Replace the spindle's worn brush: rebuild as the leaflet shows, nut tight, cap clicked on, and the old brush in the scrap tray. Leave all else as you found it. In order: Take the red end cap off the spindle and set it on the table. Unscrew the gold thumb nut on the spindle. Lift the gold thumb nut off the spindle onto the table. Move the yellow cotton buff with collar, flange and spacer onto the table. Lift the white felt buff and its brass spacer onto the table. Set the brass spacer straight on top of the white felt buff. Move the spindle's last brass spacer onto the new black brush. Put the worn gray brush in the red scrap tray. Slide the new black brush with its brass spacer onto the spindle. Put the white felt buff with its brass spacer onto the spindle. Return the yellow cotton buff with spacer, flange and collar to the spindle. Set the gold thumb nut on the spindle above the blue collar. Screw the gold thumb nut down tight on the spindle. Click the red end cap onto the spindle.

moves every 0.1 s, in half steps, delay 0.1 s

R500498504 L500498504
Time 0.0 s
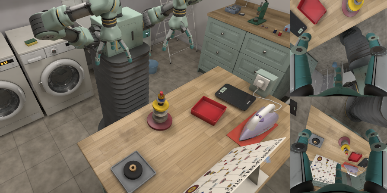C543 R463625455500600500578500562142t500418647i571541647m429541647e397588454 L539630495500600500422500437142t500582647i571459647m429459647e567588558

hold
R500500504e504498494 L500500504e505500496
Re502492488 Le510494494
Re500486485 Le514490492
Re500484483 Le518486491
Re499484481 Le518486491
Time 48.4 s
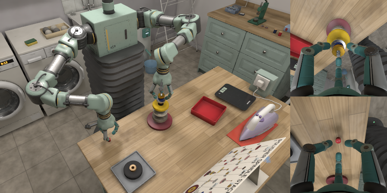C543 R451721417500600500503500600037t500473647i523513647m477513646e382649424 L520681452501600500402501482049t500533646i528484646m472484646e558611511

L501496504501650502500e495492498
L500498504501650502500
L500498504498642501500
L501498504498602501500
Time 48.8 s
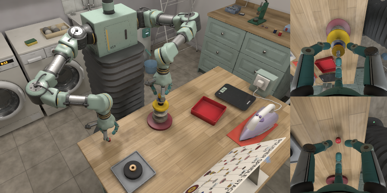C543 R451721417500600500503500600037t500473647i523513647m477513646e382650424 L520681452500600500423500564049t500533646i528484646m472484646e557609511

hold
hold
hold
hold
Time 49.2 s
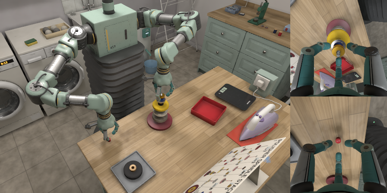C543 R451721417500600500503500600037t500473647i523513647m477513646e382649424 L521681452500600500440500580049t500533646i528484646m472484646e557608511

hold
hold
L499498503
L499500503
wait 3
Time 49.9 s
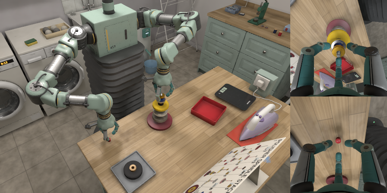C543 R451721417500600500503500600037t500473647i523513647m477513646e382649424 L520682452500600500440500580049t500533646i528484646m472484646e557608511

Lt500497500i497502500m503502500
L500498504500498500500t500489500i490506500m510506500
Li490506500m510506500
Lt500495500i496502500m504502500
Lt500494498i491505496m510505496
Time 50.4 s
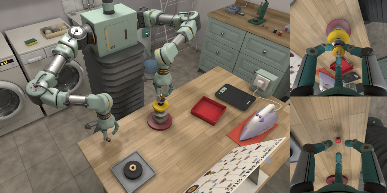C543 R451721417500600500503500600037t500473647i523513647m477513646e382649424 L520682452500600500439500579032t500523646i521488647m478488647e557608511

L500498504500492500500t500486493i481511489m520511488
L500498504500454500500t500481491i475514485m526515484
L500496504500408500500
L499494503500370500500t500483492m524514486
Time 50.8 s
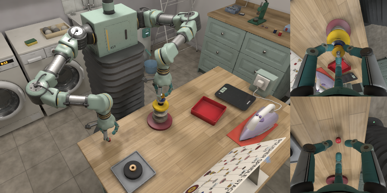C543 R451721417500600500503500600037t500473647i523513647m477513646e382649424 L521682452500600500424500564028t500521645i520489646m481489646e557609511

L499494503500356500500m523514486
L499496503500350500500t500482490i474514484m525515484
L499496503499350498500t500479489i471516481m528516482
L500494504500350500500t500476487i468517478m531518478e502524495
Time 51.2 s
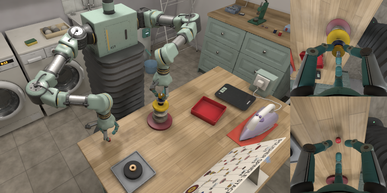C543 R451721417500600500503500600037t500473647i523513647m477513646e382649424 L520682452500600500401500485028t500521645i520489646m481489646e558612511

L501494504500350500500t500476486i467518476m532519477
L501494504500350500500
L501494504500350500500m532518477
L501494504500350500500
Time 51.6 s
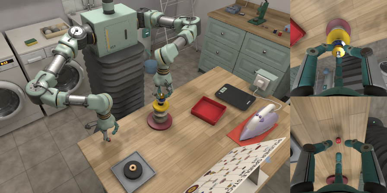C543 R451721417500600500503500600037t500473647i523513647m477513646e382649424 L520682452500600500448500415028t500521645i519489645m481490645e559615511

L501494504500350500500e504532499
L501494504500350500500
L500494504500350500500
L500494506500350500500
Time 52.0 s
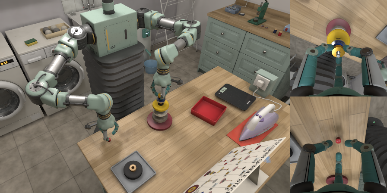C543 R451721417500600500503500600037t500473647i523513647m477513646e382649424 L520682452500600500531500405027t500521645i519489645m481489645e560621511

L500494506500350500500
L500494506500350500500
L500494506500350500500
L500494504500350500500e494538491
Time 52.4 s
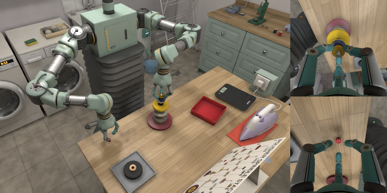C543 R451721417500600500503500600037t500473647i523513647m477513646e382649424 L521682452500600500593500463028t500521645i519489645m481490645e560625511

L500494504500350500500
L498494505500350500500
L498494505500352500500
L498494505500352500500
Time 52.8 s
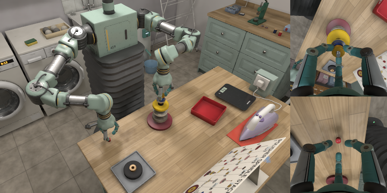C543 R451721417500600500503500600037t500473647i523513647m477513646e382649424 L521682452500600500588500548027t500521645i519489645m481489645e559632510

L498494505500358500500
L498494505500398500500
hold
L498494505500484500500
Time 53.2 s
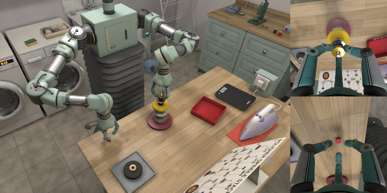C543 R451721417500600500503500600037t500473647i523513647m477513646e382649424 L521682452500600500541500591027t500521645i519489645m481489645e559636510

hold
Lm533517477
Lt500482491i474514484m526513485
Lt500494497i490505496m510505496
L497494503500504500500t500501500i501500500m499500500
L499496503t500502500i502499500m499499500
L500496504500512500500t500502500i503498500m498499500
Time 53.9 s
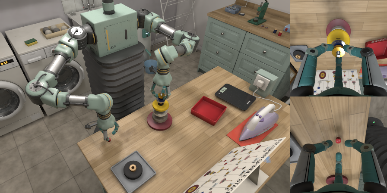C543 R451721417500600500503500600037t500473647i523513647m477513646e382649424 L520681452500600500540500592032t500523645i521488646m479488646e558636510

L500498504500550500500t500503500i503498500m498499500
L501498504500596500500t500508500i506496500m494496499
L501498502500632500500t500507501m494496500e503474501
L501498504498646501500t500505501i504497500
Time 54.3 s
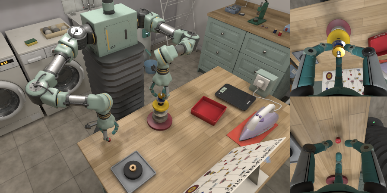C543 R451721417500600500503500600037t500473647i523513647m477513646e382649424 L520681452500600501568499574042t500529645i525486646m475486646e559633510

L500498504500652500500t500502501i502499501m498499501
L501498504500652500500
L501496502500652500500t500501500
L501496502500652500500
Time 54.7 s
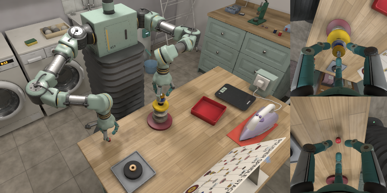C543 R451721417500600500503500600037t500473647i523513647m477513646e382649424 L520681452501600500600499495049t500532646i528484647m471484647e560627510

L500496504500652500500
L500498504500652500500
L500498504501652502500
L501498504501652502500
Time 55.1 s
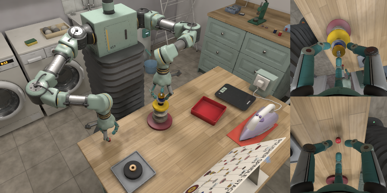C543 R451721417500600500503500600037t500473647i523513647m477513646e382649424 L520681452501600500559500420050t500533646i528484647m471484647e559620511

L501496504498652501500e495476498
L501496504498652501500
L500496504498654501500
L500498504500654500500
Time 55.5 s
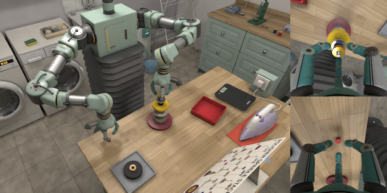C543 R451721417500600500503500600037t500473647i523513647m477513646e382650424 L521681452500600500475500403050t500533646i528484647m471484647e559616511

L499498503500654500500
L499498503500652500500
L501496502500652500500
L501498504500652500500e495488498
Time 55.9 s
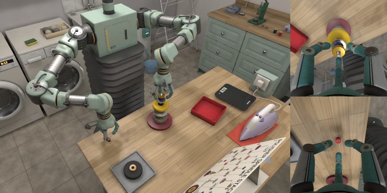C543 R451721417500600500503500600037t500473647i523513647m477513646e382650424 L520681452500600500409500459050t500533646i528484647m471484647e558611511

L501496504500652500500
L500498504500652500500
L500498504500652500500
L500498504500644500500
